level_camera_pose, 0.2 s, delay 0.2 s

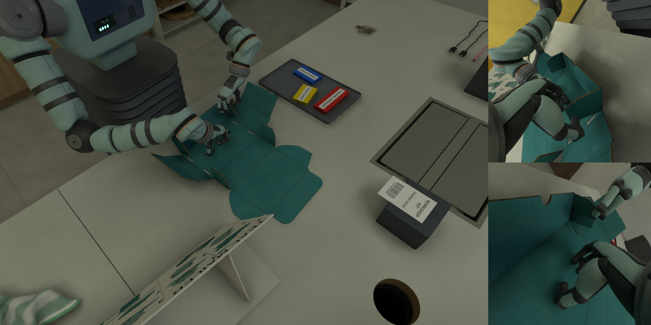R -98 721 617, 7 100 -6, 65 0 76, 24, tips 13 14 90, 14 64 90, 5 37 61. L -60 663 728, 11 99 -9, 65 -1 76, 16, tips 14 -19 91, 14 -59 91, 5 -36 63. Base. Camera 1470, -2 79 61, 100 3 0
R475680404507600494565500576024t500500500i500500500m500500500 L485666432511599491565499576016t500500500i500500500m500500500 B500500500

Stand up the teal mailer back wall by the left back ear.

R475683404506600494565500576027t500499501i500502502 L493657426513598489565499576015t500499500i500501500m500499502
